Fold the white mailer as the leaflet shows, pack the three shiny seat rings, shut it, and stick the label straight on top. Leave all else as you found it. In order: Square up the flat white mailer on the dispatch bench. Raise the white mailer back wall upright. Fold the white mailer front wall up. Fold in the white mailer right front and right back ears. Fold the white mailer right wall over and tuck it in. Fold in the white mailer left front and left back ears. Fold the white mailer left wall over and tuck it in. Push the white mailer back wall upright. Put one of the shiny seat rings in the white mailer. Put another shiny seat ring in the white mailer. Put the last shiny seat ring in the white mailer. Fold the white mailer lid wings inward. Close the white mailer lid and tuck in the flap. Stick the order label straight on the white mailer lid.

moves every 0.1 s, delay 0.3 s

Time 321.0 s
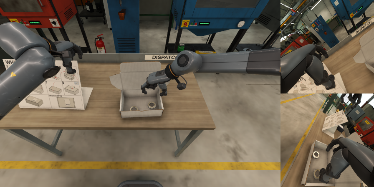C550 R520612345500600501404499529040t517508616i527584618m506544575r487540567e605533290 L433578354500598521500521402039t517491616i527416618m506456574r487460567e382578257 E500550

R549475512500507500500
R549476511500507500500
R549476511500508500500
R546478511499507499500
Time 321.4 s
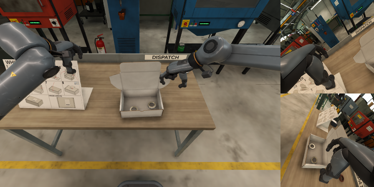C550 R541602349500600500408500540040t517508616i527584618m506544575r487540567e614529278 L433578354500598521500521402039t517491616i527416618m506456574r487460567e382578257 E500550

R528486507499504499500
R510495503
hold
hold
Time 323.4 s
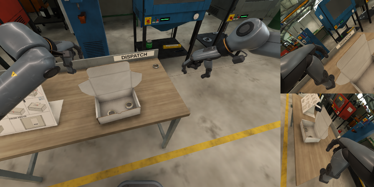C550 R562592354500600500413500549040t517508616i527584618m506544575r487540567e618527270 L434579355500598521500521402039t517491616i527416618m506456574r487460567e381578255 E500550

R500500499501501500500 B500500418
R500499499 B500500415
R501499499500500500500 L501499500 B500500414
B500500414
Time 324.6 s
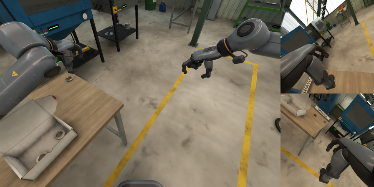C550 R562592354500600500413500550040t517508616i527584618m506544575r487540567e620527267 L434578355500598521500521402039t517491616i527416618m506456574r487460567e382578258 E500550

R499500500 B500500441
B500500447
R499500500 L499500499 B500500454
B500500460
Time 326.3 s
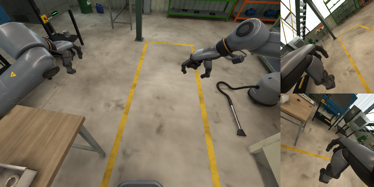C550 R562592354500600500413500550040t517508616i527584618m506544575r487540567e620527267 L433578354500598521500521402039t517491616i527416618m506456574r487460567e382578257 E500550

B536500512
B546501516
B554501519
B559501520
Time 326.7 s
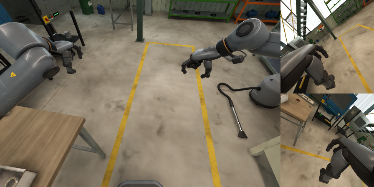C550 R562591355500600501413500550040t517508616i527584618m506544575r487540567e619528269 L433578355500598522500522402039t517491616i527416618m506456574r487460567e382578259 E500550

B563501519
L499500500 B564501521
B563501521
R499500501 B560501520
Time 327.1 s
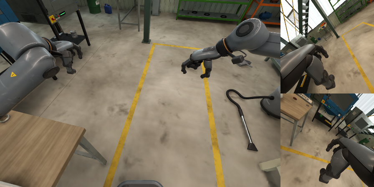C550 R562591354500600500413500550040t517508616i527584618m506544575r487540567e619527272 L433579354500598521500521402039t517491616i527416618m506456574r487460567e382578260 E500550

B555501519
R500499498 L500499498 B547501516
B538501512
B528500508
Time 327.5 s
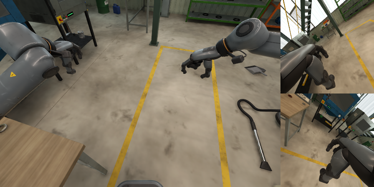C550 R562592354500600500413500550040t517508616i527584618m506544575r487540567e619527270 L433579354500598521500521402039t517491616i527416618m506456574r487460567e382578258 E500550

B516500504
hold
hold
hold
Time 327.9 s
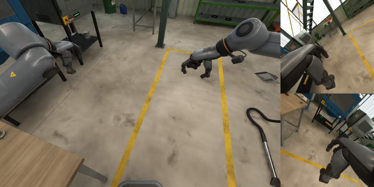C550 R562592354500600500413500550040t517508616i527584618m506544575r487540567e620527266 L433579354500598521500521402039t517491616i527416618m506456574r487460567e382578256 E500550

L500499499
hold
hold
R500500500
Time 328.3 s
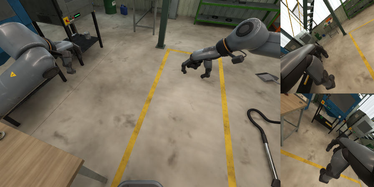C550 R562591354500600500413500550040t517508616i527584618m506544575r487540567e620528268 L433578355500598521500521402039t517491616i527416618m506456574r487460567e382578258 E500550

hold
hold
hold
E505500
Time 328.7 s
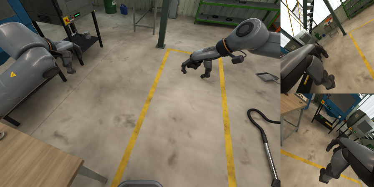C550 R562592354500600500413500550040t517508616i527584618m506544575r487540567e620527267 L433579354500598521500521402039t517491616i527416618m506456574r487460567e382578257 E500550

E523498
E553496
E587493
E617490
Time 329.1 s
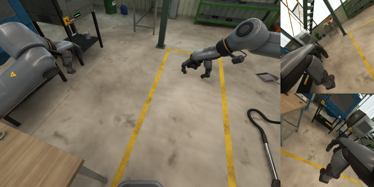C550 R562592354500600500414500550040t517508616i527584618m506544575r487540567e620527267 L434578355500598521500521402039t517491616i527416618m506456574r487460567e382578258 E500550

E636488
E642488
E634489
E613491
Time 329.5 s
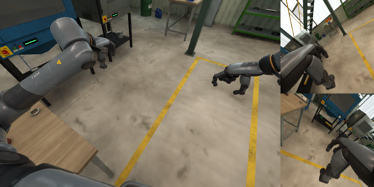C548 R604592322500600500438500579040t517508616i527584618m506544575r487540567e626528220 L485579370508598519464521409039t517491616i527416618m506456574r487460567e401579299 E522548

E581493
hold
hold
hold
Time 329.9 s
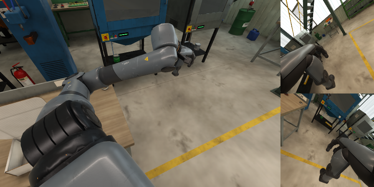C546 R637593260500600500484500599040t517508616i527584618m506544575r487540567e606529160 L556580360516598513424521438039t517491616i527416618m506456574r487460567e448580338 E551546

hold
hold
hold
hold
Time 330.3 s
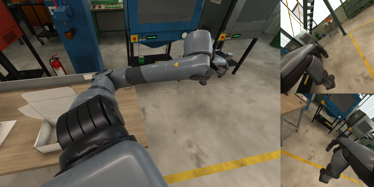C545 R640593238500600500499500600040t517508616i527584618m506544575r487540567e594529144 L576580349518598510416521450039t517491616i527416618m506456574r487460567e466580345 E560545

hold
R499498504502500500500
R498495512505499499500
R497491521509498498500
R496487529514498497500
R495481536518499496500
R495475540520501495500e504514500
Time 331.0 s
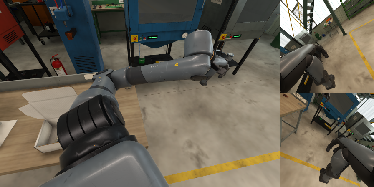C545 R640591243501600507498493600040t517508616i527584618m506544575r487540567e595530145 L576580349518598510416521451039t517491616i527416618m506456574r487460567e466580345 E560545

R497469540523503495500
R499465538525505495500
R504462534525509495500
R509462527524513497500
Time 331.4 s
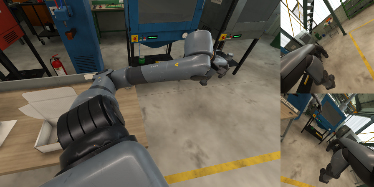C545 R638583258507595531497469595040t517508616i527584618m506544575r487540567e596533145 L576580349518598510416521451039t517491616i527416618m506456574r487460567e466580345 E560545

R513463519522517498500
R517465511519521499500
R520471502515523502500e501525499
R521481492510524504500e499527498
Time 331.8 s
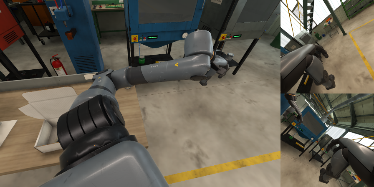C545 R641566273519578560508438578040t517508616i527584618m506544575r487540567e597541145 L576580349518598510416521451039t517491616i527416618m506456574r487460567e466580345 E560545

R520494482504525507500e498529498
R518503474500524510500e495528495
R514513467495522512500e493527494
R509521463491520513500e492525494
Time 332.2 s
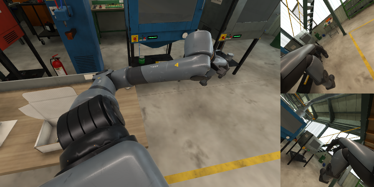C545 R650555273538568563533426559040t517508616i527584618m506544575r487540567e597551144 L576580349518598510416521451039t517491616i527416618m506456574r487460567e466580345 E560545

R503526462489517514500e491522493
R496528462487514515500e491518493
R491528463486511515500e491518494
R488526466487508513500e491515495
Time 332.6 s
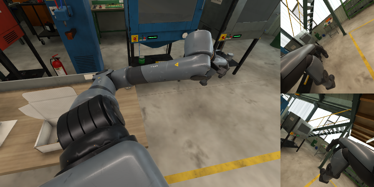C545 R655562258541579545562439549040t517508616i527584618m506544575r487540567e594562141 L576580349518598510416521451039t517491616i527416618m506456574r487460567e466580345 E560545

R487523469487506512500e492513495
R486519473489504511500e493511496
R487514479491502509500e495507497
R491510485493501506500e497504499
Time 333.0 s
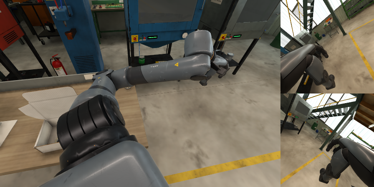C545 R651574242529593524579463548040t517508616i527584618m506544575r487540567e590570138 L576580349518598510416521451039t517491616i527416618m506456574r487460567e466580345 E560545

R495505491495501504500e499501499
R497503496
hold
hold
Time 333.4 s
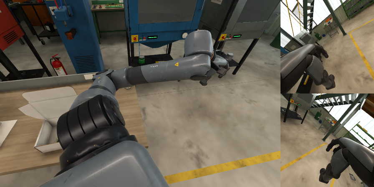C545 R646580233519598512584478549040t517508616i527584618m506544575r487540567e588573137 L576580349518598510416521451039t517491616i527416618m506456574r487460567e466580345 E560545

hold
L483504513500492500500t500497495i500503495
L466508527500485500500t500497500i500504500
L458509533499482500500t500499498i500501498
L458509534499481500500t500498500i500503500
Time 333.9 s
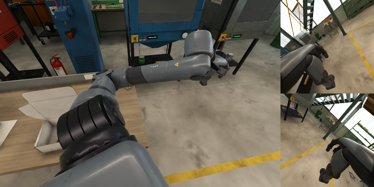C545 R646580233518598510585479549040t517508616i527584618m506544575r487540567e587573137 L576580349518598510416521451039t517491616i527416618m506456574r487460567e466580345 E560545

L459509534500481500500t500493498i499507497m500500498r500500497
L460509533500481501500t500500499i500499500m500500501r500501500
L460509533500481501500t500497499i500502499m500500499r500500499
L459510533500481501500t500503498i501496498m500500501r500500502
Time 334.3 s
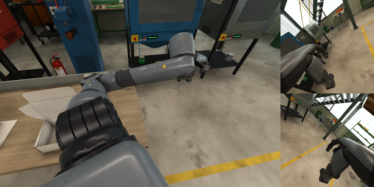C545 R646580233518598510585479549040t517508616i527584618m506544575r487540567e588573137 L558585364515598514433521429034t517488614i527420615m506456574r487460567e452584338 E560545

L458510534500481501500t500500501i500501499r500499500
L459509534500480500500t500503499i500498499m500500501r500500501e486503489
L460509533500481500500e487502490
L460509533500481501500e489503491
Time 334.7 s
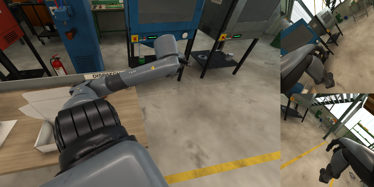C545 R646580233518598510585480549040t517508616i527584618m506544575r487540567e587573137 L543588376511598517451520415030t517486613i527421614m506456574r487460566e445586334 E560545

L460509533500481501500i500499500e492503492
L460510533500481500500e494502494
L460512533500481500500e495502495
L461514532500481501500e497502497
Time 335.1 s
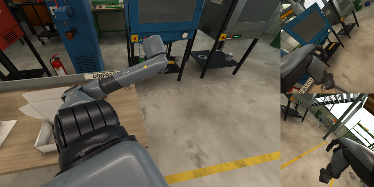C545 R646580233518598510585479549040t517508616i527584618m506544575r487540567e587573137 L523592392505598519480519404034t517489612i527420613m506456575r487460567e439589328 E560545

L466521528500482501500e499503497
L470529525500482500500e501505497
L473536523500481500500
L474539522500481500500
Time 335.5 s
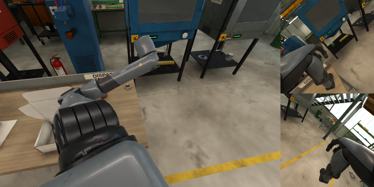C545 R646580233518598510585479549040t517508616i527584618m506544575r487540567e588573137 L506598406500598519508519402034t517489612i527419613m506456575r487460567e437590326 E560545

L476541521500482500500
L476543520500482501500
L476543520500482500500e513507503
L476542520500481500500e516506505
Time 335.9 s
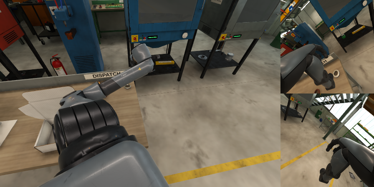C545 R646580233518598510585479549040t517508616i527584618m506544575r487540567e588573137 L496611415496598518531518407035t517489612i527419613m506456575r487460567e439592325 E560545

R500500500 L475542520500481500500e520507506
L476543520500482500500e523507508
L476543520500482500500
L478539519500483500500
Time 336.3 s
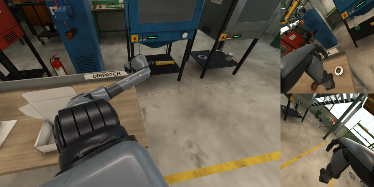C545 R646580233518598510585479549040t517508616i527584618m506544575r487540567e587573137 L485630424491598515555518418035t517489612i527419613m506456575r487460567e445596327 E560545

L486524511500489500500
L495508504
hold
hold
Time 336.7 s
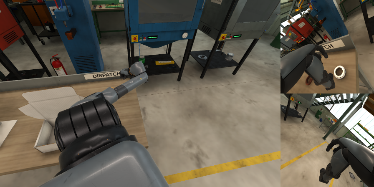C545 R646580233518598510585479549040t517508616i527584618m506544575r487540567e587573137 L474649432487599511576517438035t517489612i527419613m506456575r487460567e458599331 E560545

hold
hold
hold
L501500501
